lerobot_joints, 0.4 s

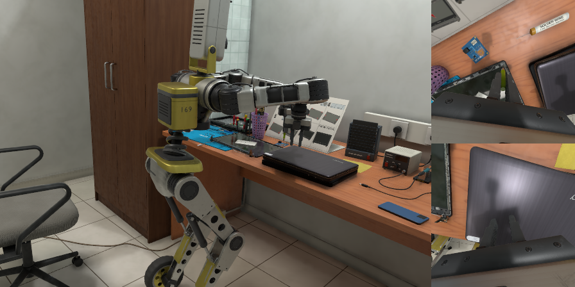R joints 103 36 -111 100 -83 72 23, 459 -143 856, 4 4 -100, 62 -79 0, 26. L joints 94 6 -104 49 -79 84 -162, 570 61 858, -1 3 -100, -42 -91 -2, 10. Torso joints 336. Base. Camera -671 -1324 1320, 49 82 -29, 86 -50 4
{"right_j1.pos": 102.6, "right_j2.pos": 36.4, "right_j3.pos": -111.3, "right_j4.pos": 100.0, "right_j5.pos": -83.2, "right_j6.pos": 71.8, "right_j7.pos": 22.9, "right_grip.pos": 24, "left_j1.pos": 93.5, "left_j2.pos": 5.7, "left_j3.pos": -104.1, "left_j4.pos": 49.2, "left_j5.pos": -79.0, "left_j6.pos": 83.6, "left_j7.pos": -162.5, "left_grip.pos": 9, "t1.pos": 335.6, "forward.pos": 0.0, "left.pos": 0.0, "turn_left.pos": 0.0}

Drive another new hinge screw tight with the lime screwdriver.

{"right_j1.pos": 102.5, "right_j2.pos": 36.4, "right_j3.pos": -111.4, "right_j4.pos": 100.0, "right_j5.pos": -83.3, "right_j6.pos": 71.7, "right_j7.pos": 22.9, "right_grip.pos": 24, "left_j1.pos": 94.9, "left_j2.pos": 5.7, "left_j3.pos": -107.0, "left_j4.pos": 49.8, "left_j5.pos": -76.4, "left_j6.pos": 82.2, "left_j7.pos": -113.6, "left_grip.pos": 0, "t1.pos": 337.2, "forward.pos": -0.1, "left.pos": 0.0, "turn_left.pos": 0.0}
